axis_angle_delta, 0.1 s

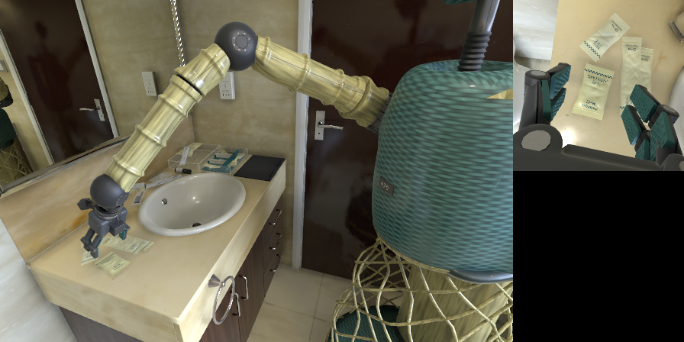R 978 -165 99, 37 -31 -88, -66 -75 -1, 78. Base. Camera 633 553 634, -15 -88 -45, -98 19 -4

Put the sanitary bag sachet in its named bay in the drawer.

position: 0.0 0.0 0.1; rotation: -0.70 0.71 -0.05 0.4
base: 0.0 0.0 0.0
